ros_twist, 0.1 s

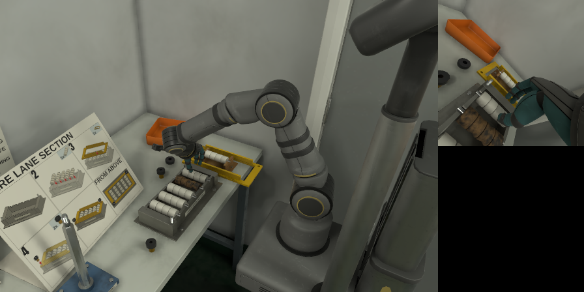R 454 -53 858, 1 -8 -100, 2 -100 8, 30, tips 12 18 104, 20 61 105, 5 61 105. Base. Camera -45 705 1582, 39 -72 -58, -87 -49 3

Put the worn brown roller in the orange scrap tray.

twist: {linear: {x: 0.004, y: 0.074, z: -0.007}, angular: {x: 0.00, y: 0.00, z: 0.00}}
gripper: {position: 0.030}
thumb: {thumb_x: 0.000, thumb_y: 0.000, thumb_z: 0.000}
index: {index_x: 0.000, index_y: 0.000, index_z: 0.000}
middle: {middle_x: 0.000, middle_y: 0.000, middle_z: 0.000}
cmd_vel: {linear: {x: 0.000, y: 0.000}, angular: {z: 0.00}}
